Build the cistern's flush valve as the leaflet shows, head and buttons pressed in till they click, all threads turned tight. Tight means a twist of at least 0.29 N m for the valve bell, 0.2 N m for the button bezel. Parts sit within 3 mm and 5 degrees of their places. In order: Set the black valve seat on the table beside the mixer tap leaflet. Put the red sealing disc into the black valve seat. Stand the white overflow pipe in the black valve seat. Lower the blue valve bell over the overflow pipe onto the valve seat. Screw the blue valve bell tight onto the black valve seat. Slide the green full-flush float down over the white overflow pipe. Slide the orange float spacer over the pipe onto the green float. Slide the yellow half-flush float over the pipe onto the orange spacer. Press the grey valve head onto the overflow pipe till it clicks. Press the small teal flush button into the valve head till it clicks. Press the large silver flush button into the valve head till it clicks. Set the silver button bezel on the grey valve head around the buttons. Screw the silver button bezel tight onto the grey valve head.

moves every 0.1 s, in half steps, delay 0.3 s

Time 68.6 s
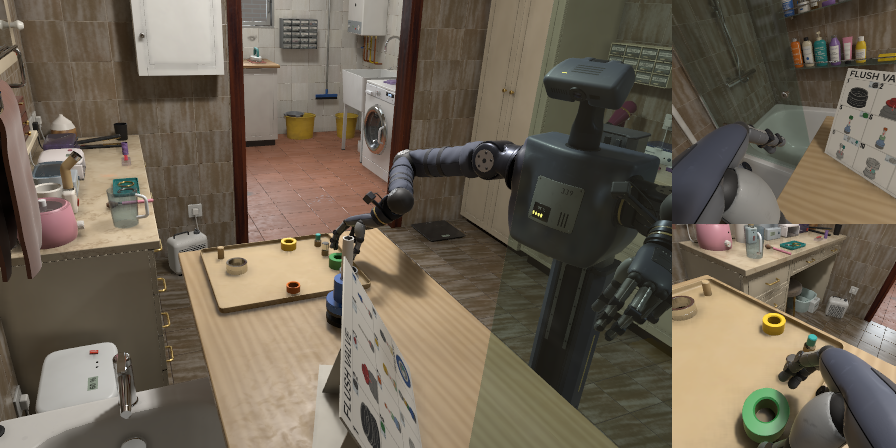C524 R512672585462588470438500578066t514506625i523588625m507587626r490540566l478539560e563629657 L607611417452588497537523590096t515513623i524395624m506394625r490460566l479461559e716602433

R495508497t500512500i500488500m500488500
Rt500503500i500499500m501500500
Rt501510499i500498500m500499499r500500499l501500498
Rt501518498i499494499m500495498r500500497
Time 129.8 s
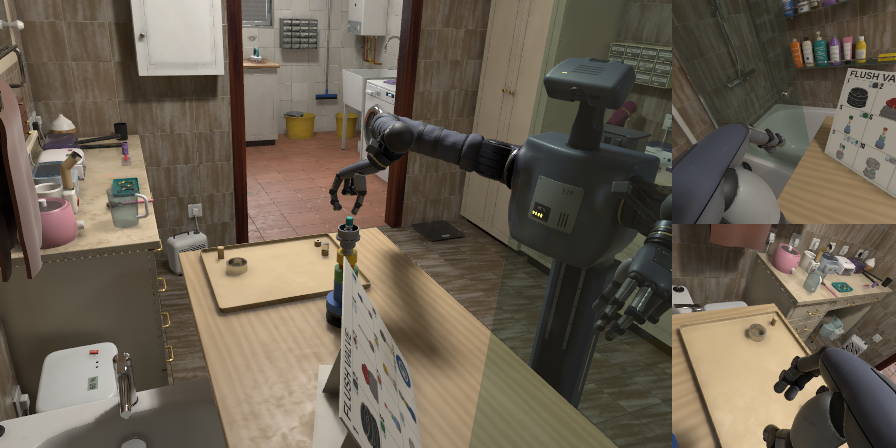C524 R511628561488598482419500558033t515522624i524571625m506571626r490540566l479539560e542593635 L607611417452588497537523590096t515513623i524395624m506394625r490460566l479461559e716601433

R498556586502536500500
R496558585502534500500
R493560581502532500500
R490564576500528500500
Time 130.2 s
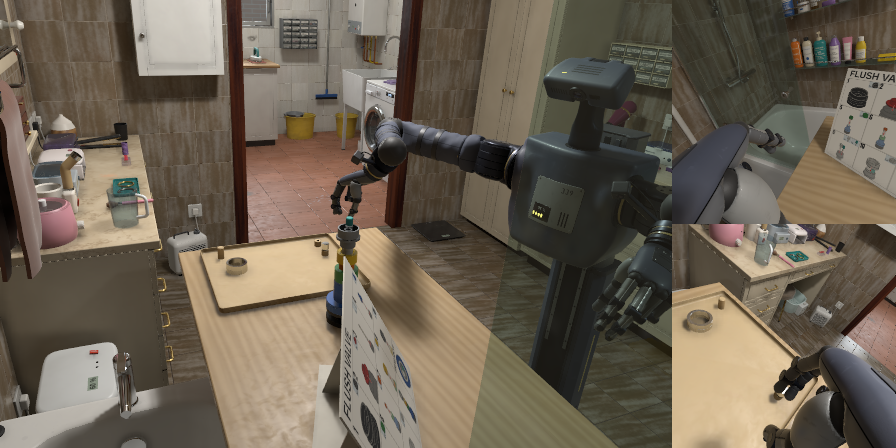C524 R511639579483598486436500577033t515522624i524571625m506571626r490540566l479539560e546597644 L607611417452588497537523590096t515513623i524395624m506394625r490460566l479461559e716601433

R486566567500522500500
R482566551500514500500
R481556533500508500500
R483538514
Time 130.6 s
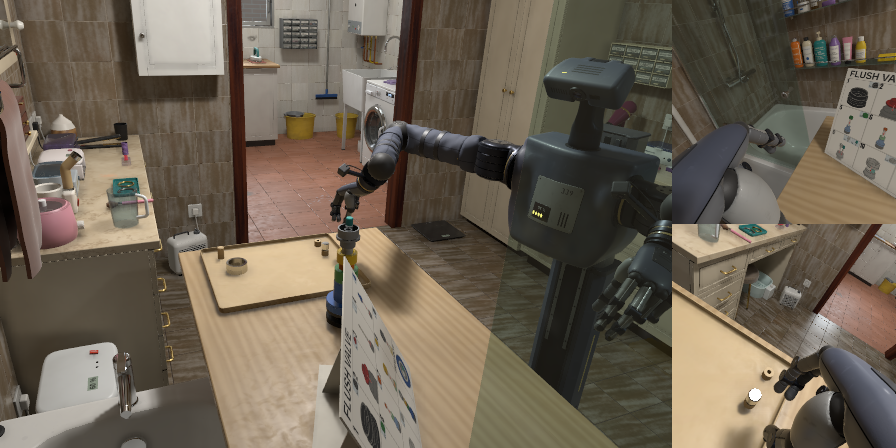C524 R508655598481598491457500590033t515522624i524571625m506571626r490540566l479539560e555603655 L607610417452588497537523590096t515513623i524395624m506394625r490460566l479461559e716601433

R489520505
hold
hold
hold
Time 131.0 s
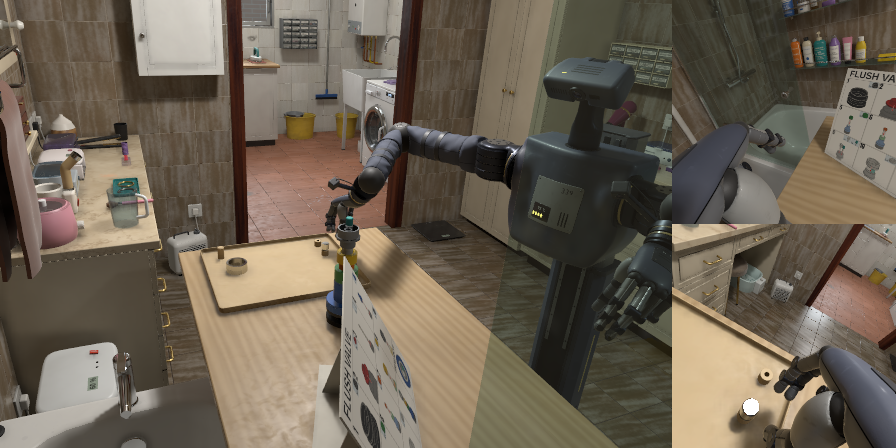C524 R505664603480598491460500592033t515522624i524571625m506571626r490540566l479539560e556604656 L607611417452588497537523590096t515513623i524395624m506394625r490460566l479461559e716601433

hold
R497504497
R493510495
R489518494
R484524493
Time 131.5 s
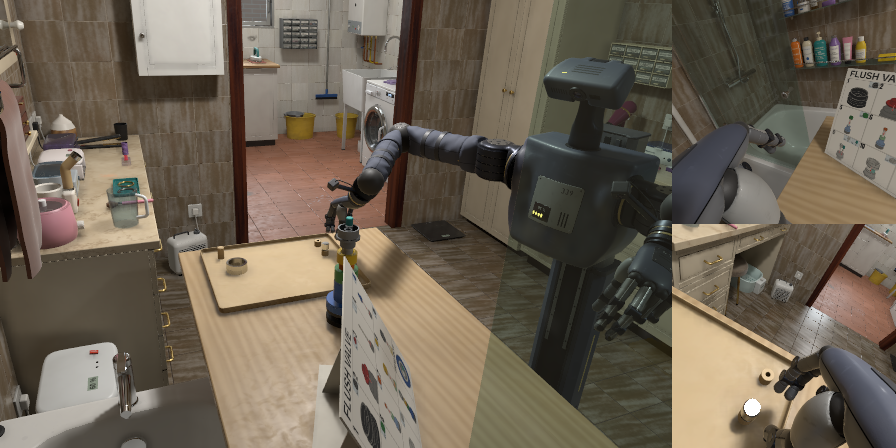C524 R505664603480598491460500592033t515522624i524571625m506571626r490540566l479539560e556604656 L607611417452588497537523590096t515513623i524395624m506394625r490460566l479461559e716601433

R482528494e484498485
R482526494t500505500i500496500m500495500
R487518495t500506500m500494500
R493512497t500506500i500496500m500494500
